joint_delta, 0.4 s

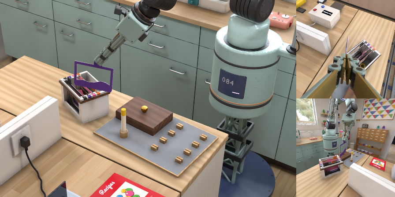R joints 13 23 130 94 -31 -43, 643 -321 304, 23 -58 -78, -94 -33 -3, 1. Torso joints 220. Base. Camera 1880 652 1210, -70 -43 -57, -54 84 2

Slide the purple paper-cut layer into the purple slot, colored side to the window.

R512532416711414432499 B500500500
